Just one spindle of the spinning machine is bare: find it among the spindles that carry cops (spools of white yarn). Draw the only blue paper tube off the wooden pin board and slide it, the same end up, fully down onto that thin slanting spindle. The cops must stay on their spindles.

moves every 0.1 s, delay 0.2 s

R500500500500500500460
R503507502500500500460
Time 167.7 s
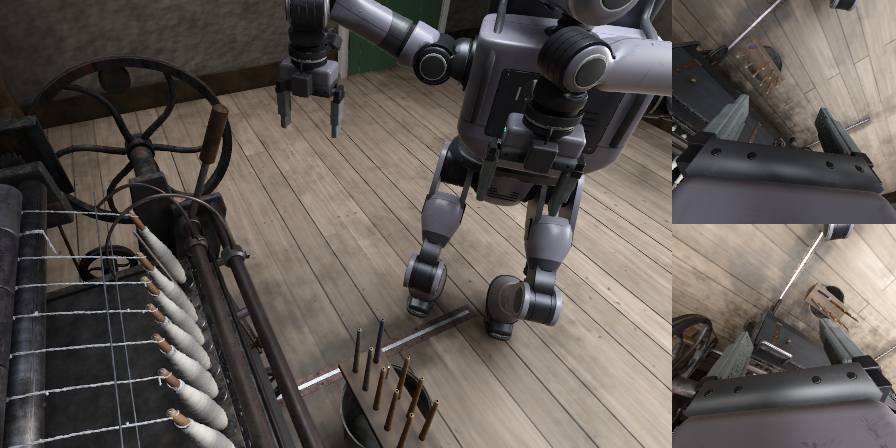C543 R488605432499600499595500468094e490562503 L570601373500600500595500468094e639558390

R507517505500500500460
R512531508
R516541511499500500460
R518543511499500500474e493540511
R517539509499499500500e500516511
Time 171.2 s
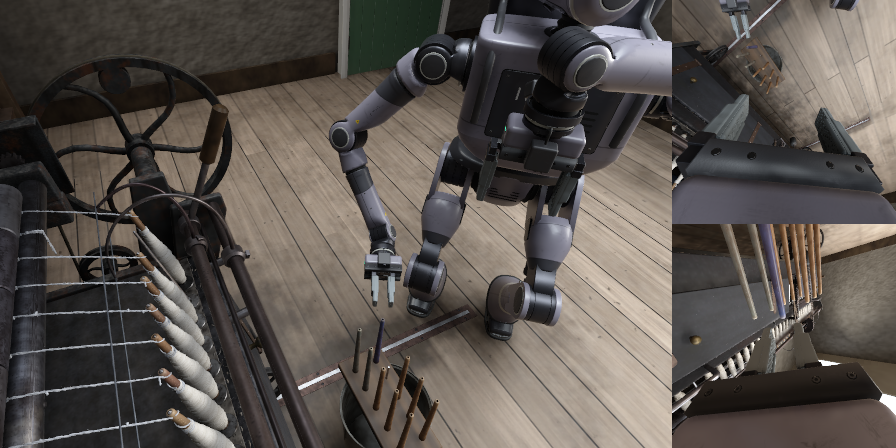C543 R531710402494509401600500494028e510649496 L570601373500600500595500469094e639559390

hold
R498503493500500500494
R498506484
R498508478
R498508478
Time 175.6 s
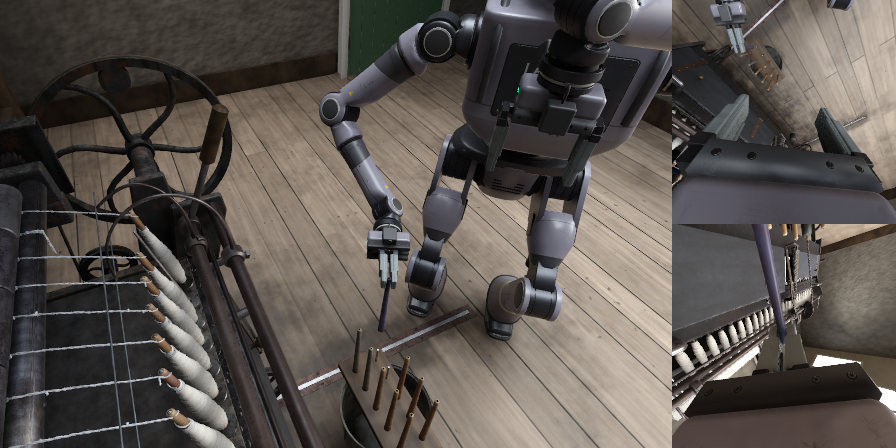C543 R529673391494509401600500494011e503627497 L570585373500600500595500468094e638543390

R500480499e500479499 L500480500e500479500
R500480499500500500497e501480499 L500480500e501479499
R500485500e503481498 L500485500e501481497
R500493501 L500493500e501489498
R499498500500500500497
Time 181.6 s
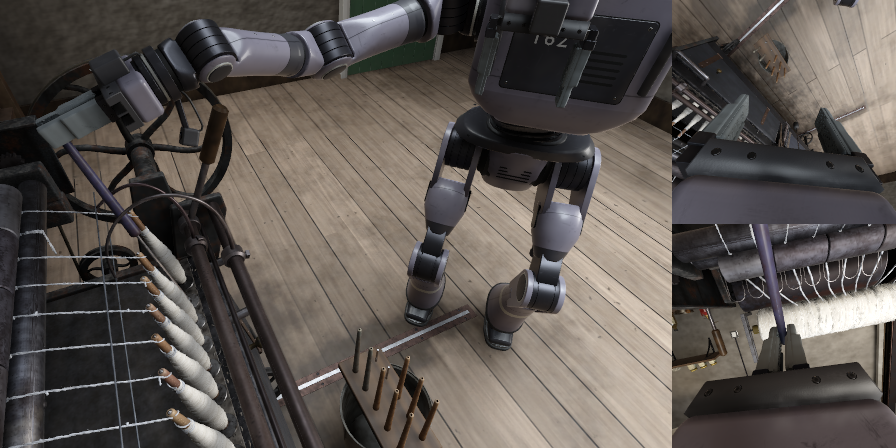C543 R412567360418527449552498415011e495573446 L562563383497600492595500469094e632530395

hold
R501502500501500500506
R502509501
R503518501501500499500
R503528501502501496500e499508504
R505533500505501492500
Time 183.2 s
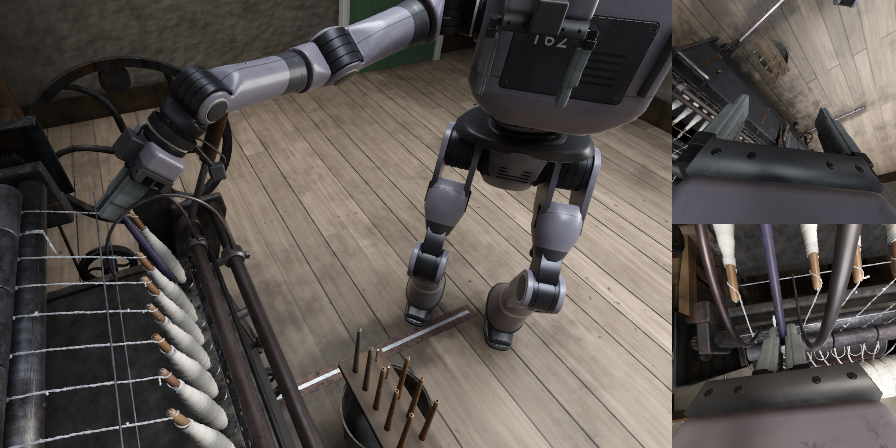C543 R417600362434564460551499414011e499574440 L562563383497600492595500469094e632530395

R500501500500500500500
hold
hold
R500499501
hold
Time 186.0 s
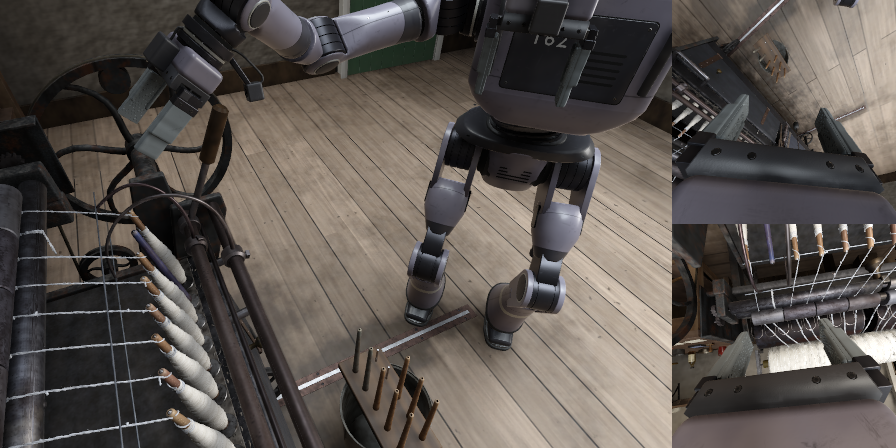C543 R434572370435565460551499414094e492573451 L562563384497600492595500469094e632530395

hold
hold
hold
hold
hold
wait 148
done
